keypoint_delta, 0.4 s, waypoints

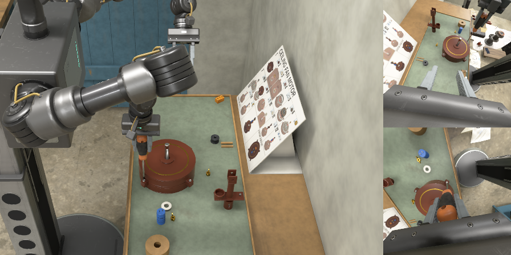R -114 1079 1052, 0 100 1, -100 0 1, 33. L 8 1005 1394, 3 71 -71, -100 0 -5, 46. Base. Camera 1294, 2 69 73, 100 -4 0

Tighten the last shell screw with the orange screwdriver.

R501499500460500514535500486 L500499499500500501500500500 B500500500
